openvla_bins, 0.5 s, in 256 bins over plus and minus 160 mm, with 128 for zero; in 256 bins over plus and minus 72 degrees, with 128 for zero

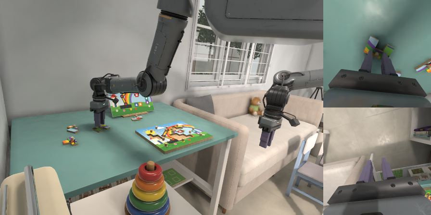R 455 158 804, -8 96 28, -80 10 -59, 28. L -331 82 980, -8 96 27, -29 24 -93, 28. Base. Camera 408, 8 -96 -27

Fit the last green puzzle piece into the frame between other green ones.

128 128 128 128 128 128 75 128 132 129 128 128 128 0 128 128 128
